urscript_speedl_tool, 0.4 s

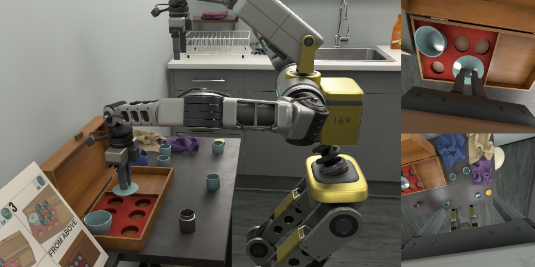R -77 272 1391, 0 100 0, 13 0 99, 110. L -227 563 1008, 0 100 0, 24 0 97, 16. Base. Camera 1452, -1 38 92, 100 3 0

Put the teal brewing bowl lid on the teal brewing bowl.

speedl(in_tool([0.000, 0.000, 0.000, 0.00, 0.00, 0.00]), a=5) # right
rq_move(0) # right
speedl(in_tool([0.059, -0.170, 0.000, 0.00, -0.01, -0.21]), a=5) # left
rq_move(230) # left
set_base([0.000, 0.000, 0.000])
